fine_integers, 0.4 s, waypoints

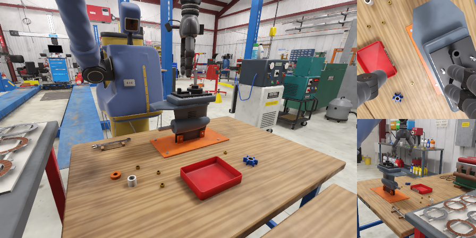R 672 41 350, 0 -1 -100, -87 49 0, 84, tips 0 -54 177, 15 53 178, -15 53 178. Camera 1212 -310 384, -81 48 -33, 50 87 2
67207,4144,35048,15769,-27050,127,8408,0,-5394,17654,1517,5270,17823,-1517,5258,17800

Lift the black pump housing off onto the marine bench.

60469,12565,39400,21197,-22960,15,8420,0,-5424,17655,1517,5266,17783,-1517,5292,17802
